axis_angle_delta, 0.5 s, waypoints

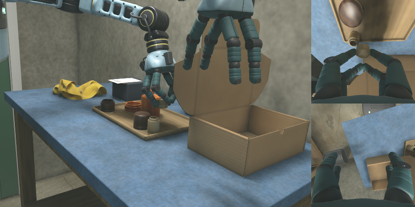R 439 -210 233, 0 0 -100, 0 100 0, 112, tips 19 -66 131, 19 66 131, -19 66 131, -19 -66 131. L 495 72 101, 7 -33 -94, 98 18 1, 25, tips 19 20 130, 19 -21 131, -19 -5 126, -19 5 126. Base. Camera 145 -595 294, 42 87 -26, 91 -42 5

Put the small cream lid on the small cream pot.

right position: 0.0 0.0 0.0
left position: -2.5 -0.9 -1.5; rotation: -0.16 0.94 -0.30 0.5; gripper: 1.0; thumb: 0.0 -1.3 -0.5; index: 0.0 2.5 -1.1; middle: 0.0 0.7 -0.4; ring: 0.0 -0.7 -0.4
base: 0.0 0.0 0.0
